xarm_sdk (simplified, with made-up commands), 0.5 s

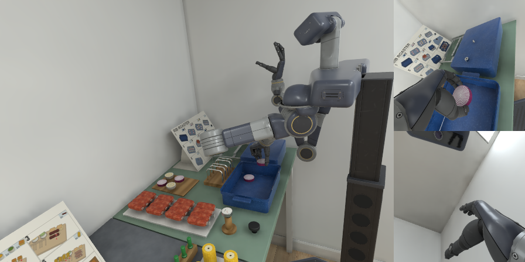R 334 -155 630, 66 13 74, -69 -27 67, 96, tips 15 -12 123, 21 106 124, 4 106 125, -13 107 122, -28 104 102. L 304 17 129, 0 0 -100, -82 57 0, 49, tips 15 -14 124, 24 -78 125, 6 -79 125, -10 -43 56, -22 -42 51. Base. Camera -144 1003 694, 62 -72 -33, -78 -61 -13
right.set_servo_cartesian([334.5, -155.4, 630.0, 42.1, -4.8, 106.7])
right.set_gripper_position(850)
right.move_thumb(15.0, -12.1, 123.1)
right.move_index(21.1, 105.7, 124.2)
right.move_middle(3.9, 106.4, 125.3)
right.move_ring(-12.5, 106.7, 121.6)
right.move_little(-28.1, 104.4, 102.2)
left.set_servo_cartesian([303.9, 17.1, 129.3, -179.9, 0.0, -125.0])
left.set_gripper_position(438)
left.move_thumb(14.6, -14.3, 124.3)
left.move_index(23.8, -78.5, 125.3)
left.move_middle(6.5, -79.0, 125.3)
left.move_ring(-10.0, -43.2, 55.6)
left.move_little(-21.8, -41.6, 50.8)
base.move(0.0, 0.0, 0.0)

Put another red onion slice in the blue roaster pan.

right.set_servo_cartesian([334.2, -155.2, 630.3, 42.1, -4.7, 106.7])
right.move_thumb(14.9, -12.0, 123.1)
right.move_index(21.1, 105.6, 124.3)
right.move_ring(-12.6, 106.7, 121.6)
left.set_servo_cartesian([291.5, 9.3, 68.5, -180.1, 0.0, -125.1])
left.set_gripper_position(305)
left.move_thumb(16.1, -28.9, 122.3)
left.move_index(23.5, -70.6, 124.6)
left.move_middle(6.4, -71.8, 124.0)
left.move_ring(-10.1, -43.5, 55.4)
left.move_little(-21.1, -40.7, 51.4)
base.move(-0.2, 0.1, 0.0)
